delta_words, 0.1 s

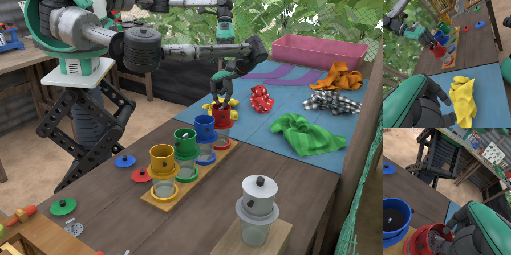R 93 470 969, 0 100 0, -76 0 65, 4, tips 15 33 124, 16 60 126, 6 44 74, -10 40 66, -22 39 60. L 118 429 1338, 0 100 0, 6 0 100, 5, tips 15 -32 124, 15 -61 125, 6 -44 74, -10 -40 66, -21 -39 60. Base. Camera 649, -1 51 86, 100 1 0

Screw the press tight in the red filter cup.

R down 7 near 1 tipnear 1 ccw 13 close 1t500501500i500498500m500500500r500500500l500500500 L right 0 open 1t500500500i500499500m500500500r500500500l500500500 B500500500
